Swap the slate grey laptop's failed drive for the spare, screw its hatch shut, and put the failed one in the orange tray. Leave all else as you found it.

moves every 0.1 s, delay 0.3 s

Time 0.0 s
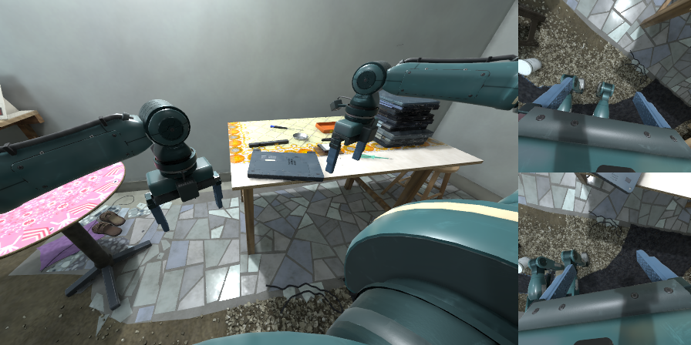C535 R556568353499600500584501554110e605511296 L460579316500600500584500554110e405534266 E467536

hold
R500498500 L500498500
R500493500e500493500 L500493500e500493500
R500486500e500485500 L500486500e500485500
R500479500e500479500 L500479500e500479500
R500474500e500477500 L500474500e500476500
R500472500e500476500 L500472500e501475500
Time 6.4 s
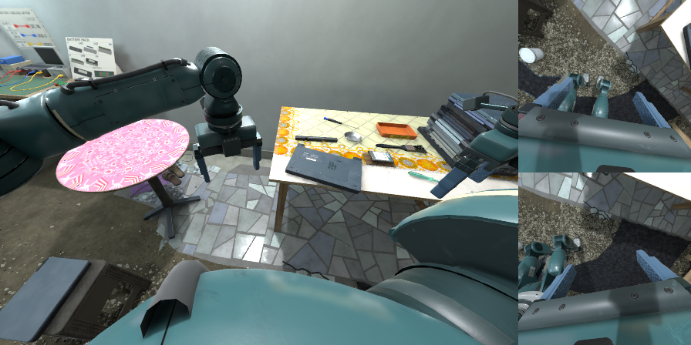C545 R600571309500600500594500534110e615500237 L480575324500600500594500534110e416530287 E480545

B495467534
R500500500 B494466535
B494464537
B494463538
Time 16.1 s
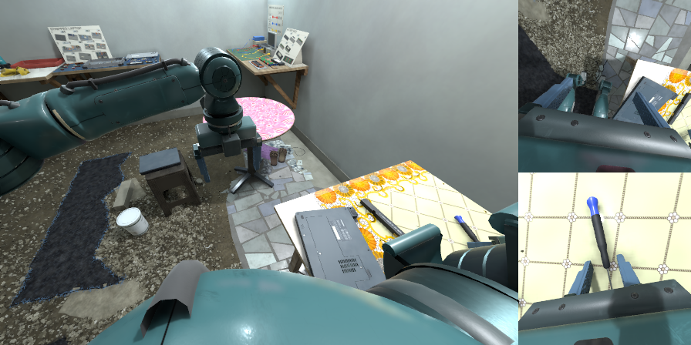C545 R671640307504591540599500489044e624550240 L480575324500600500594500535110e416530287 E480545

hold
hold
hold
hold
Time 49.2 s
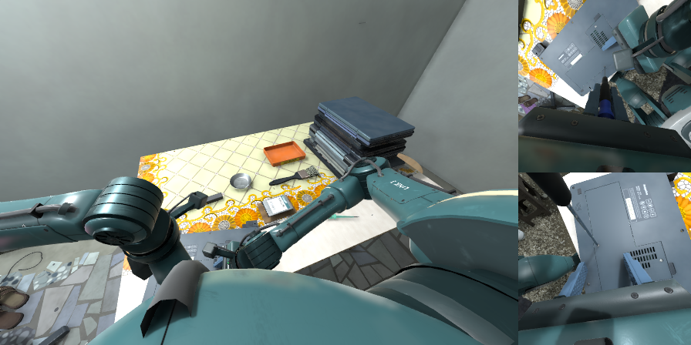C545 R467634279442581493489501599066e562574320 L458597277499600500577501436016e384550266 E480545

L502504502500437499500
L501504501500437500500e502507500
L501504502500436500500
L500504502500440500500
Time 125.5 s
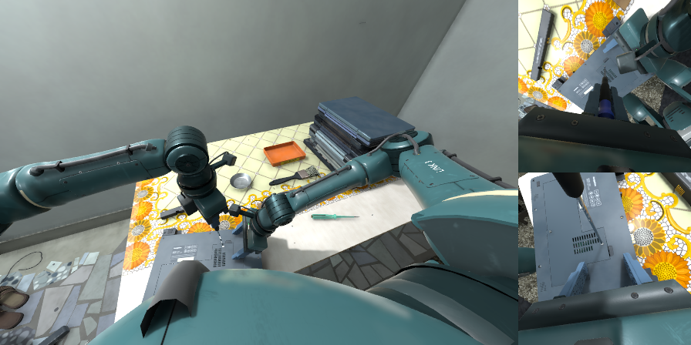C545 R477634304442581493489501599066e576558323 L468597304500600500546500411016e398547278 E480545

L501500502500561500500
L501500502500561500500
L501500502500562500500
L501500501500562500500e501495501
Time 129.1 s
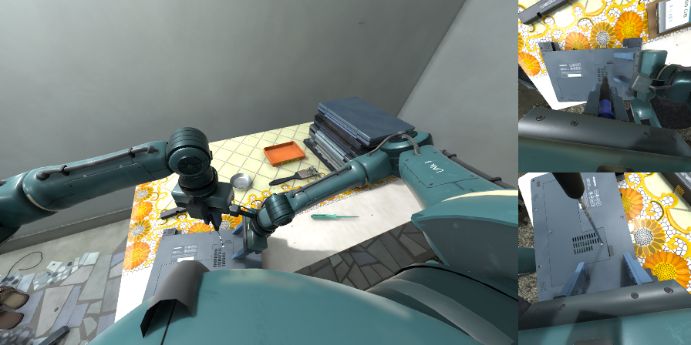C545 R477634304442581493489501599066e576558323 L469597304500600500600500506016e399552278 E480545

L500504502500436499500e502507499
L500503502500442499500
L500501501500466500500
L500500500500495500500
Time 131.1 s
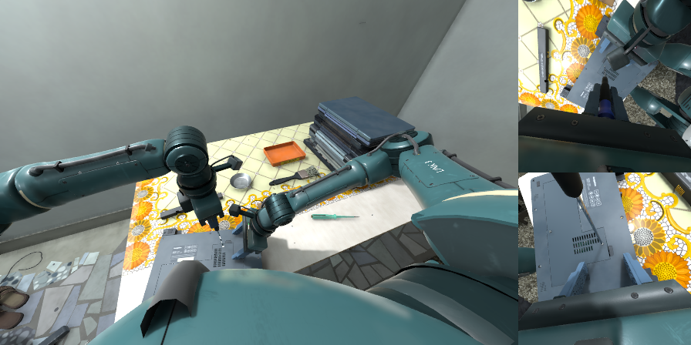C545 R477634304442581493489501599066e576558323 L468597304500600500537500407016e398548278 E480545

L501500502500562500500e502493502
L501500501500561500500
L501500501500562500500
L502500501500562500500
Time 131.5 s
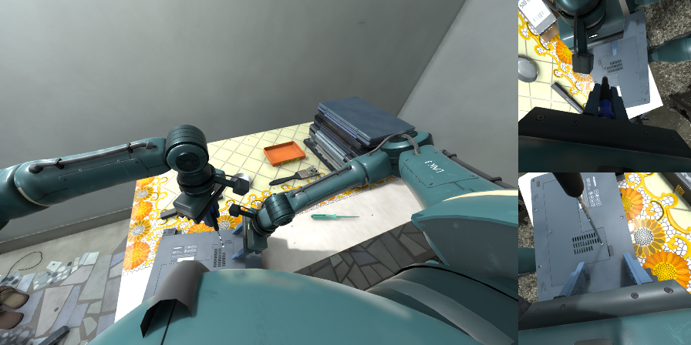C545 R477634304442581493489501599066e576558323 L468597305500600500441500419016e398546278 E480545

L502500501500562500500
L502500500500562500500e500493501
L501500499500561500500
L501500499500558500500
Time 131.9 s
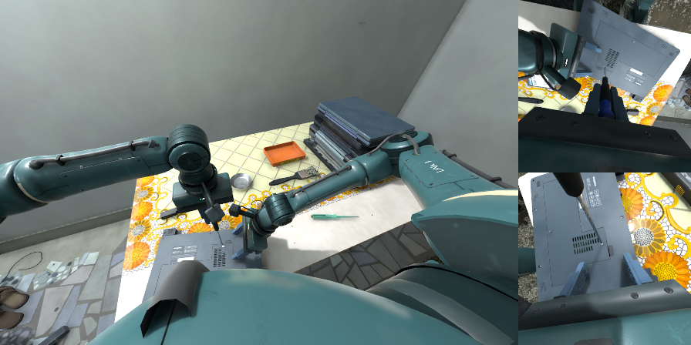C545 R477634304442581493489501599066e576558323 L468597305500600500402500482016e398545278 E480545

L501502500500537500500
L501504500500515500500
hold
hold
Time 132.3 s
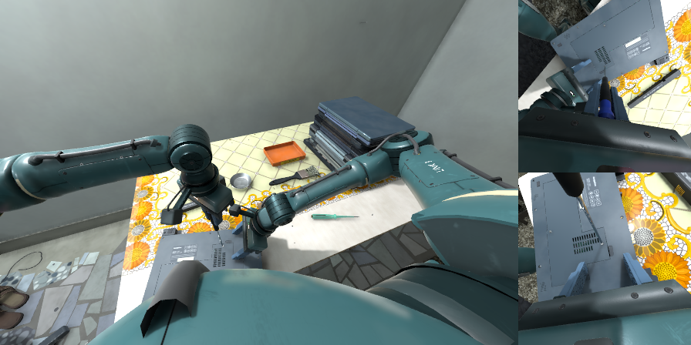C545 R477634304442581493489501599066e576558323 L469597305500600500428500569016e399542279 E480545

hold
L499504501500475499500
L498503501500450499500
L498503501500437499500
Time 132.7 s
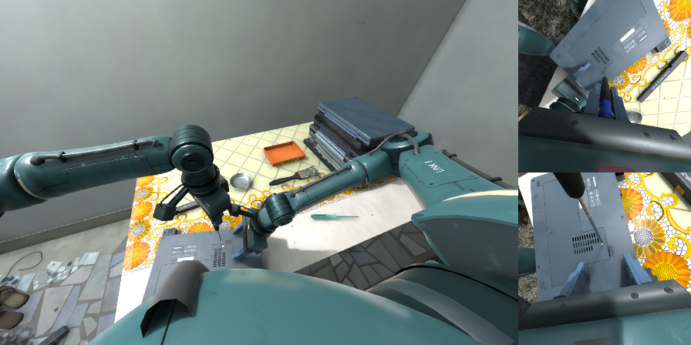C545 R477634304442581493489501599066e576558323 L469597305499600500432499573016e399542279 E480545

L498503500500437500500
L498503500500436500500e499502499
L498503499500436500500
L498503499500436500500
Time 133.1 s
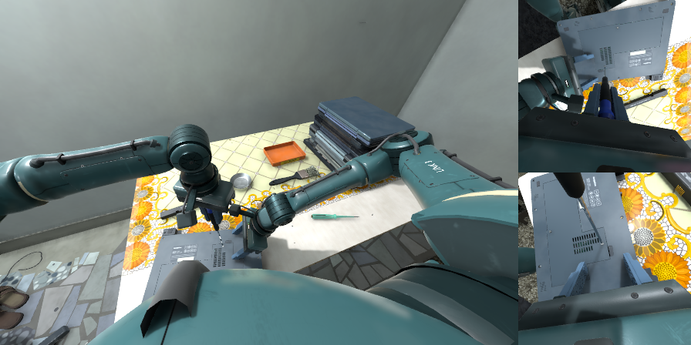C545 R477634304442581493489501599066e576558323 L469597306500600500400500505016e398544279 E480545

L498503499500437500500
L498503499500437499500
L499503498500436500500
L500503498500436500500
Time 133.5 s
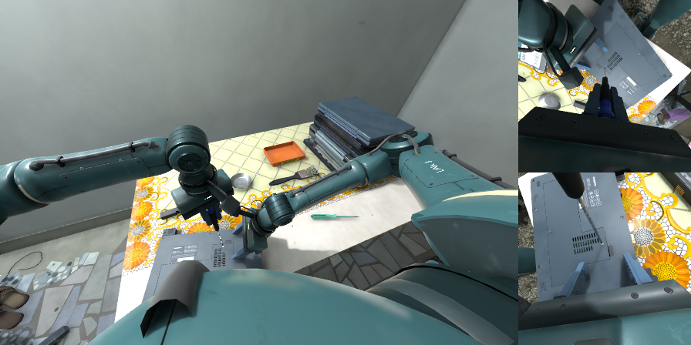C545 R477634304442581493489501599066e576558323 L468597305500600500434500425016e398546278 E480545

L500503498500437500500e500505499
L500504498500437499500
L500504499500437499500
L501503499499436499500
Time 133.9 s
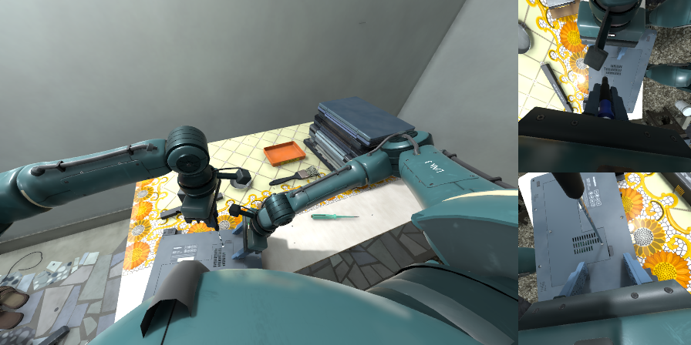C545 R477634304442581493489501599066e576558323 L468597305500600500507500400016e398548278 E480545

L501503499499437499500
L502504499500437500500e501505500
L502504499500436500500e502506500
L502504500500437499500e501508499
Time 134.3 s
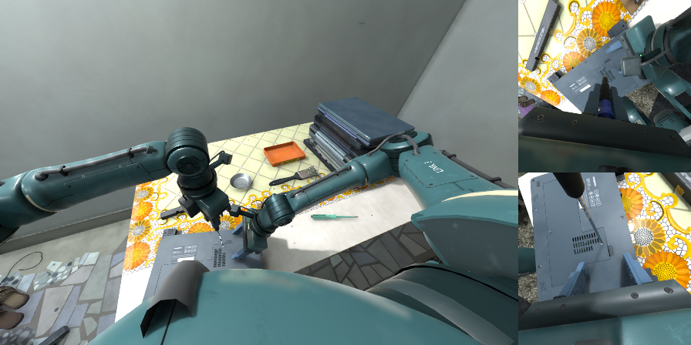C545 R477635304442581493489501599066e576559323 L468598304500600500588500452016e398551277 E480545

L501504501500437499500
L501504501500436499500
L501504502500437499500e502499501
L501504502500437500500e499495501
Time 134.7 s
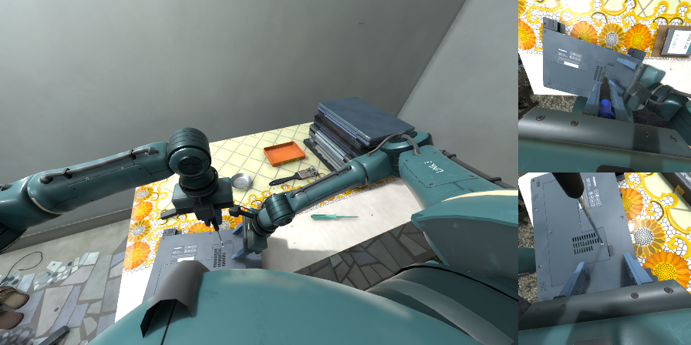C545 R477634304442581493489501599066e576558323 L469597304500600500596500528016e399552278 E480545

L501503502500441500500e499499500
L500502501500465500500
L500500500500494499500
L500500499500526499500
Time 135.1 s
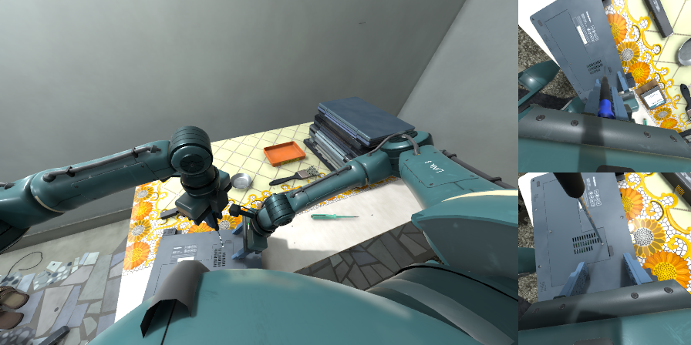C545 R477634304442581493489501599066e576558323 L469597305500600500530500595016e400552278 E480545

L499500499500549500500
L498500499500560500500
L498500499500561500500
L499500499500562500500
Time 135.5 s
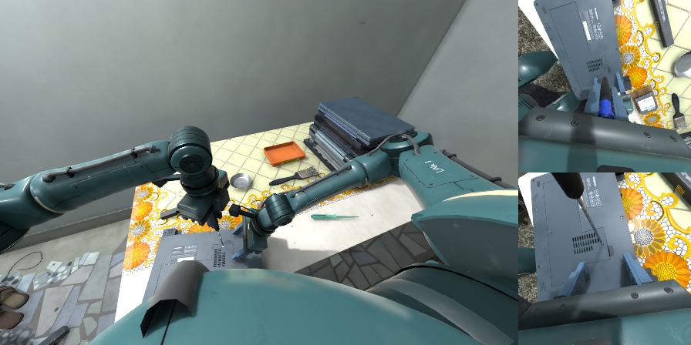C545 R477634304442581493489501599066e576558323 L469597304500600500553500585016e399552278 E480545

L499500500500562500500e499491501
L498500500500562500500
L497500500500562500500
L498500500500561500500
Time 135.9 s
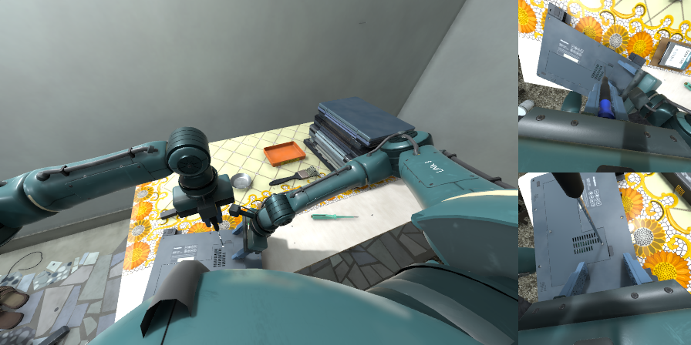C545 R477634304442581493489501599066e576558323 L469597304500600500597500524016e399551278 E480545

L499500501500562501500
L499500502500562501500
L499500502500562500500e498492500
L499500502500562500500
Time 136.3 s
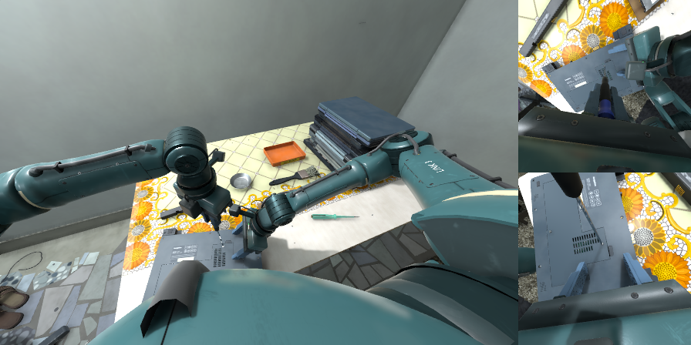C545 R477634304442581493489501599066e576558323 L468597304500600500580500440016e398548277 E480545

L499500502500562500500
L500500502500561500500
L501500502500561500500
L501500502500562500500
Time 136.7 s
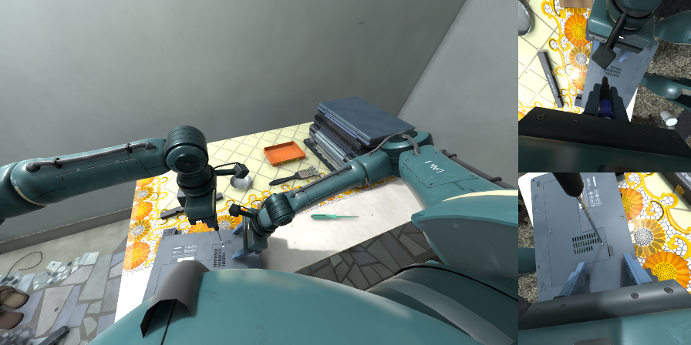C545 R477634304442581493489501599066e576558323 L468597305500600500493500400016e398545278 E480545

L501500501500562500500e501495501
L501500501500562500500
L502500501500561500500
L502500501500562500500
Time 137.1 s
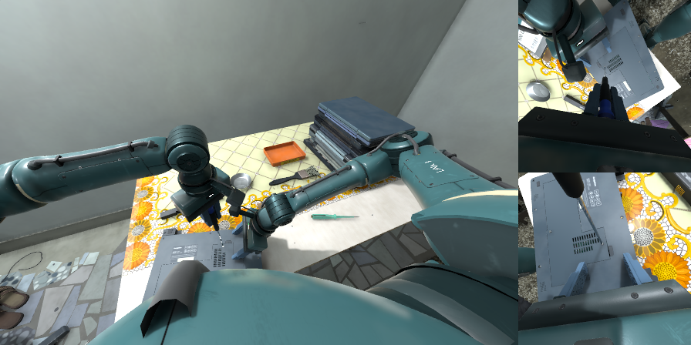C545 R477634304442581493489501599066e576558323 L468597305500600500418500442016e398544278 E480545

L502500500500562500500
L502500499500562500500e501496501
L501500499500558500500
L501502500500537500500
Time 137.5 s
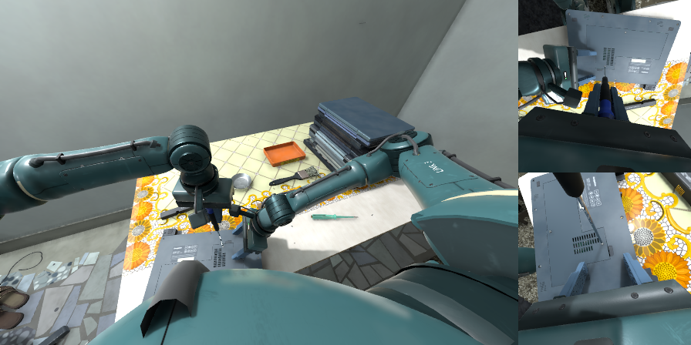C545 R477635304442581493489501599066e576559323 L469597306500600500401500516016e398543278 E480545

L500504500500514500500
hold
hold
L499504501500475499500
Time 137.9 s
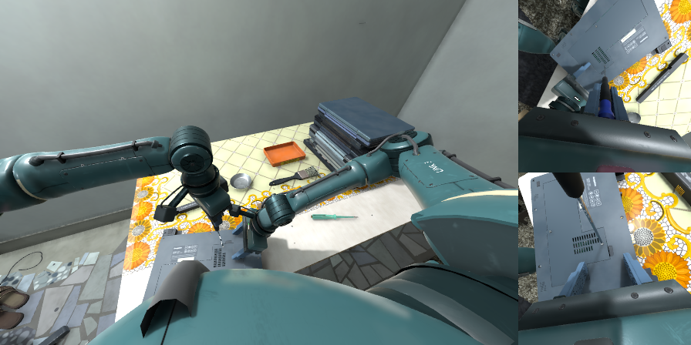C545 R477635304442581493489501599066e576559323 L469598305500600500431500573016e399542279 E480545

L499504501500450500500e498503499
L498503501500438500500e498501499
L498504500500436500500
L498504500500436499500
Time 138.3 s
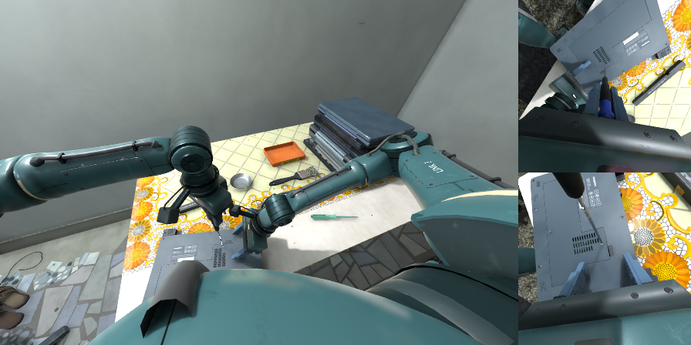C545 R477635304442581493489501599066e576559323 L469598305500600500418500557016e399543279 E480545

L498504499500436500500
L498504499500437500500
L498504499500436500500
L498504499500436499500e498505498
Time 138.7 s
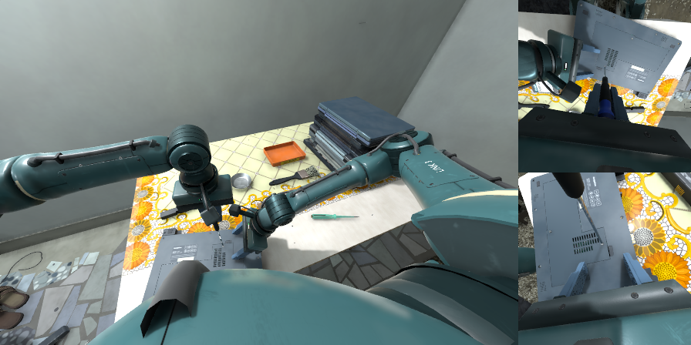C545 R477634304442581493489501599066e576558323 L468597305500600500408500461016e398544278 E480545

L499504498500436499500e498504498
L500504498500436500500
L500504498499436500500
L500504498499436499500
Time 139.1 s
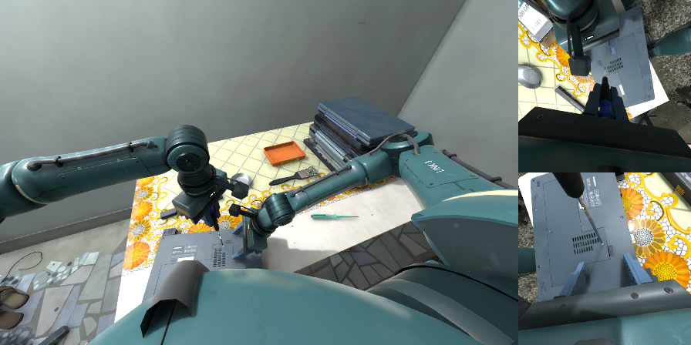C545 R477634304442581493489501599066e576558323 L468597305500600500462500408016e398545278 E480545

L500504498500437499500
L501504498500436499500
L501504499500436499500e502505500
L502504499500435500500
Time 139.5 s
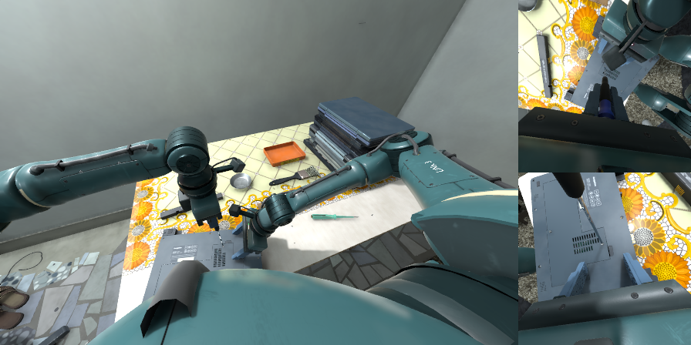C545 R477634304442581493489501599066e576558323 L468597304500600500558500419016e398548278 E480545

L502504500500436499500
L501504500500436499500
L501504501500436499500
L502504501499436499500
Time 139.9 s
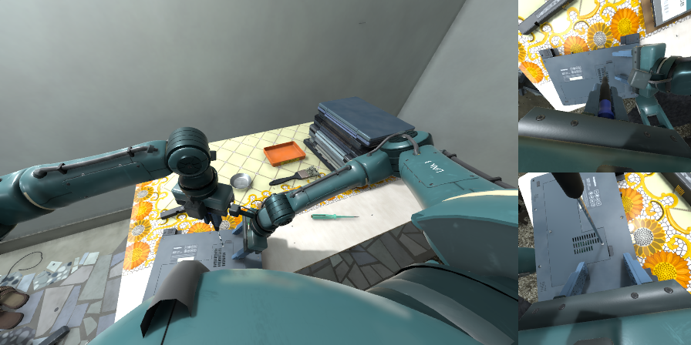C545 R477634304442581493489501599066e576558323 L469597304499600500599501483016e398549278 E480545

L501504502500436500500e503507500
L501504501500436500500e502506500
L500503501500441500500
L500502501500465500500
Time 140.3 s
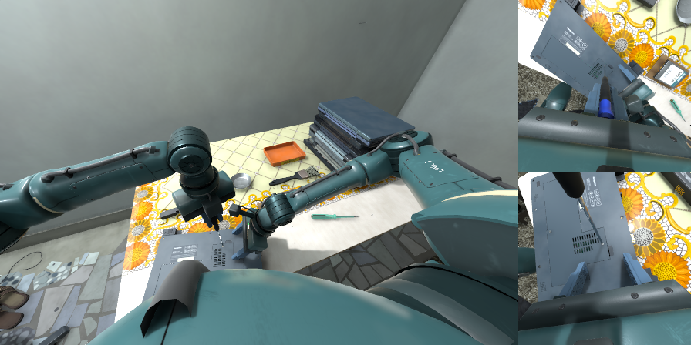C545 R477634304442581493489501599066e576558323 L469597304500600500575500566016e399552278 E480545

L500500500500494499500
L499500499500526500500
L499500499500548500500
L499500499500560500500
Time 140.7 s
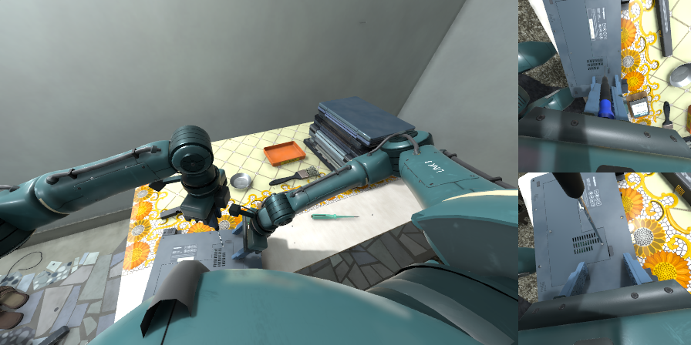C545 R477634304442581493489501599066e576558323 L470597305500600500521500598016e400554278 E480545

L499500499499561500500
L498500499499562500500e497490500
L498500500500562500500
L498500500500562500500
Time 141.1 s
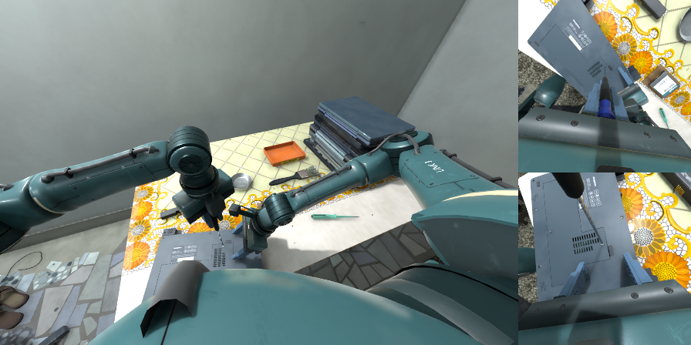C545 R477634304442581493489501599066e576558323 L469597304500600500578500563016e400553278 E480545

L498500500500561500500
L498500501500562500500
L498500501500562500500
L499500501500561500500
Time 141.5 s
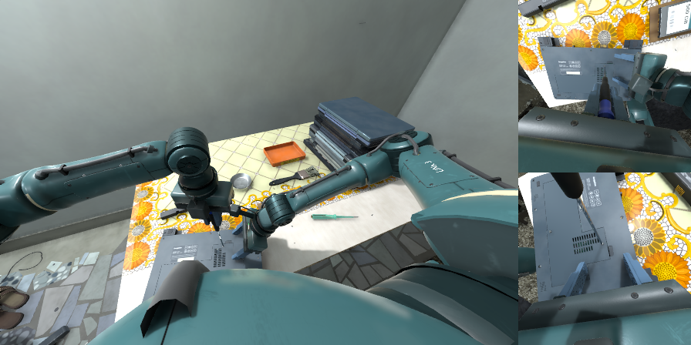C545 R477635304442581493489501599066e576558323 L468597304500600500595500469016e398550278 E480545

L499500502500562500500e500493501
L499500502500561500500
L499500502500561500500
L500500502500562500500
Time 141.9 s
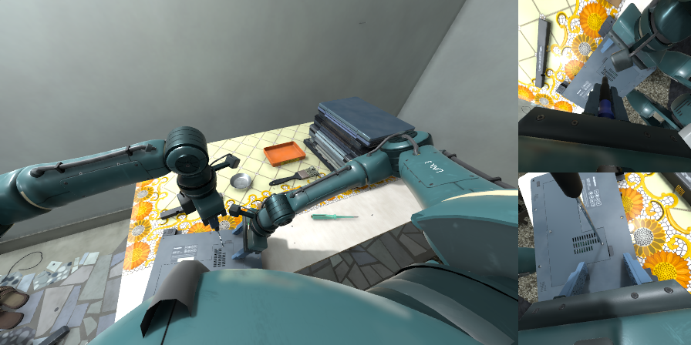C545 R477634304442581493489501599066e576558323 L468597304500600500536500407016e398547278 E480545

L501500502500561500500e502493502
L501500502500562500500
L501500501500561500500
L501500501500561500500
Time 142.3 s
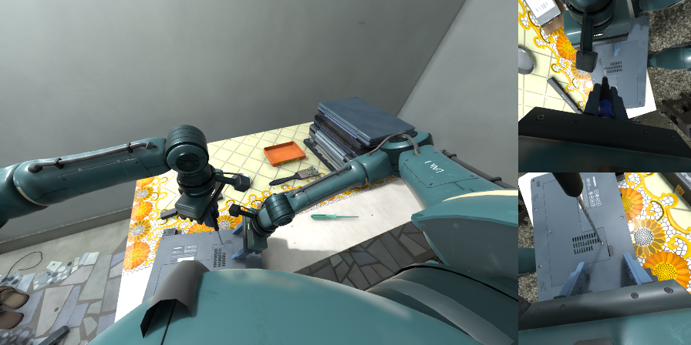C545 R477634304442581493489501599066e576558323 L468597305500600500451500413016e398545278 E480545

L502500501500561500500
L502500501500562500500
L502500500500562500500e500493501
L502500499500561499500
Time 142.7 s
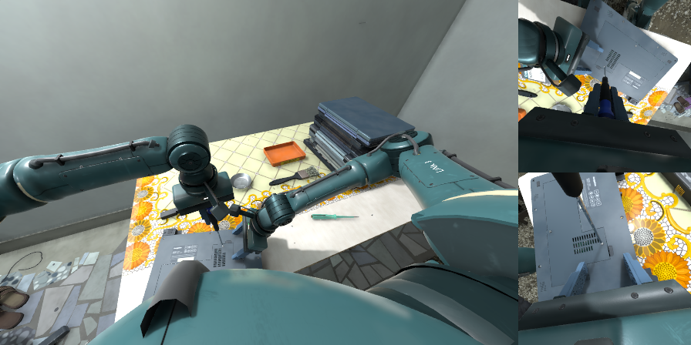C545 R477634304442581493489501599066e576558323 L468597305500600500402500483016e398544278 E480545

L501500499500557499500
L500502500500538500500
L500504500
hold
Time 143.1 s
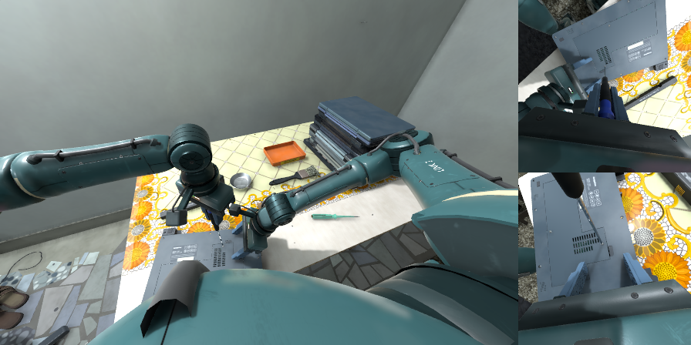C545 R477634304442581493489501599066e576558323 L469597305500600500423500564016e398542279 E480545

hold
L499504501500475500500
L498503501500450500500
L498503501500437500500
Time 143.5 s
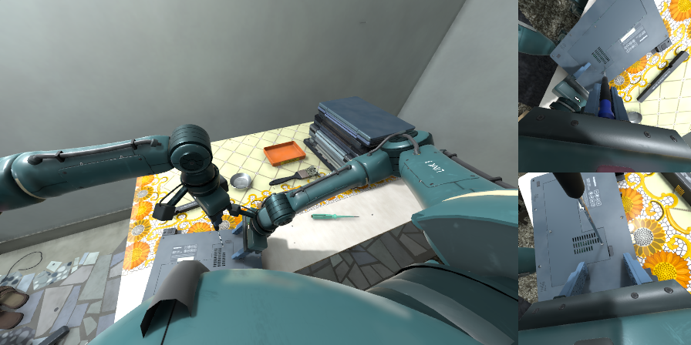C545 R477634304442581493489500599066e576558323 L469597305500600500432500573016e399542279 E480545

L498504501500437500500e499503499
L498504500500437500500
L497504500500437500500
L497504499500436500500
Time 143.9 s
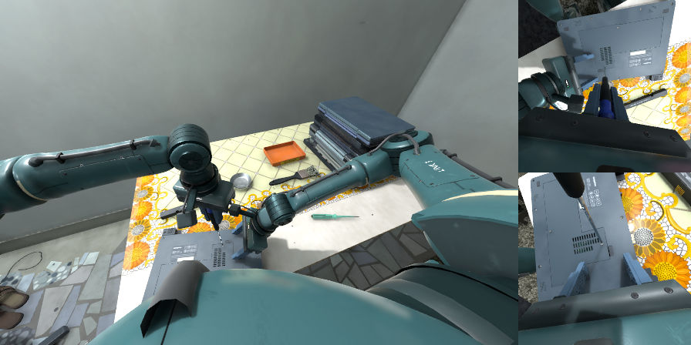C545 R477634304442581493489501599066e576558323 L469597306500600500401500515016e399543279 E480545

L498504499500436500500
L499504498500437500500
L499504498499437500500e499503499
L499504498499437500500e499503499
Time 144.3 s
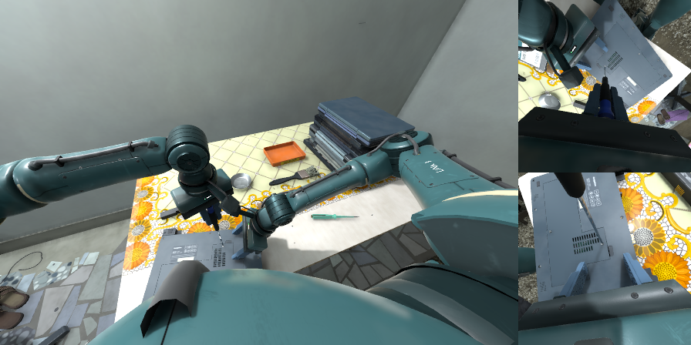C545 R477634304442581493489501599066e576558323 L468597305500600500426500433016e398545278 E480545

L499504498500437500500
L500504498500437500500
L500504499500437500500
L501504499499437500500
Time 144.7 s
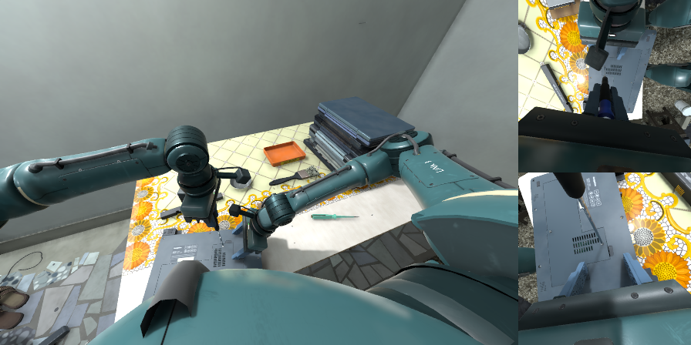C545 R477634304442581493489501599066e576558323 L468597305500600500518500402016e398547278 E480545

L501504499500436500500
L501504499500438500500
L501504500500437499500e501506499
L501504500500436499500
